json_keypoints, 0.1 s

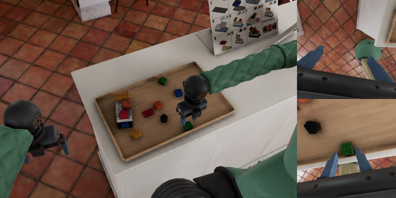R 513 33 61, 0 1 -100, 22 -98 -1, 43. L 405 559 231, 0 0 -100, 0 -100 0, 110. Base. Camera -48 359 1033, 58 -16 -80, -26 -97 1
{"right": {"points": [512.7, 32.1, 181.4, 505.7, 63.7, 61.6, 519.5, 1.9, 61.3]}, "left": {"points": [405.4, 558.8, 350.8, 405.3, 493.7, 230.9, 405.2, 623.7, 230.8]}, "base": [0.0, 0.0, 0.000]}

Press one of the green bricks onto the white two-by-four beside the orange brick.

{"right": {"points": [511.2, 29.3, 179.9, 504.0, 60.5, 60.0, 518.3, -1.3, 59.8]}, "left": {"points": [405.9, 559.4, 350.4, 405.5, 494.2, 230.5, 405.5, 624.2, 230.3]}, "base": [0.0, -0.1, 0.000]}
